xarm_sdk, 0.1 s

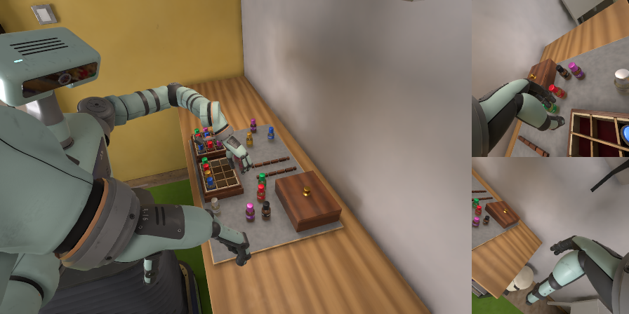R 336 -408 419, 0 0 -100, 100 0 0, 81, tips 13 -10 103, 18 89 104, 3 90 105. L 496 48 120, -2 1 -100, -69 72 2, 29, tips 13 -19 105, 18 -60 105, 3 -60 105. Base. Camera 360 -557 685, 16 75 -64, 96 -27 -7
right.set_servo_cartesian([336.0, -407.7, 419.1, -180.0, 0.0, 90.0])
right.set_gripper_position(850)
right.move_thumb(12.6, -10.3, 103.3)
right.move_index(17.8, 89.0, 104.3)
right.move_middle(3.4, 89.6, 105.3)
left.set_servo_cartesian([496.4, 47.6, 119.7, 178.8, -0.4, -136.1])
left.set_gripper_position(305)
left.move_thumb(12.5, -18.6, 105.0)
left.move_index(18.2, -60.2, 105.3)
left.move_middle(3.2, -60.1, 105.5)
base.move(0.0, 0.0, 0.0)

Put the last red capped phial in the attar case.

right.set_servo_cartesian([336.2, -408.0, 418.9, -180.0, -0.1, 90.0])
left.set_servo_cartesian([528.3, 8.2, 114.7, 179.9, -0.2, -138.6])
left.set_gripper_position(302)
left.move_thumb(12.5, -19.0, 105.0)
left.move_middle(3.3, -60.2, 105.5)
base.move(0.1, -0.2, 0.0)
